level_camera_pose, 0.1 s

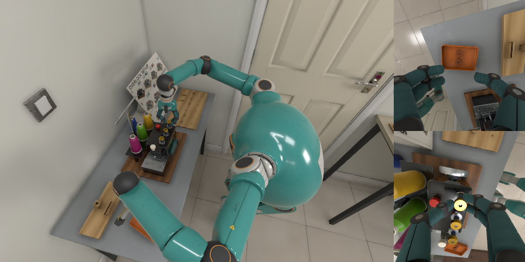R -116 731 708, 0 100 0, 100 0 -1, 16, tips 0 -17 144, 12 14 146, -12 17 147. L -176 747 250, -1 100 0, -87 0 50, 50, tips 0 34 131, 12 -33 132, -12 -33 132. Base. Camera 918, 3 75 66, 100 -4 0
R471683427500600500600500499016t500500500i500500500m500500500 L456687313499600500413500550050t500500500i500500500m500500500 B500500500

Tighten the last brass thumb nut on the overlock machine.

R471683427500600500589500453000t500514495i500490497m500487496 L456687312499600500413500550049m500500499
